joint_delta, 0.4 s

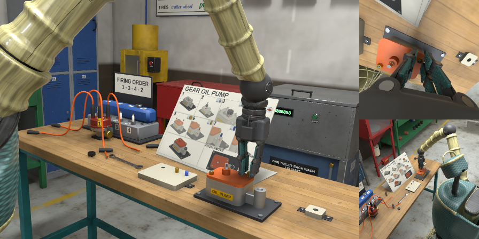R joints 147 20 -5 107 -22 -39 165, 695 -406 98, 0 0 -100, 29 -96 0, 19. Torso joints 545. Camera -68 -945 447, 66 72 -23, 74 -67 3

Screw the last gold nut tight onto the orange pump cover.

R501595577498333446148500
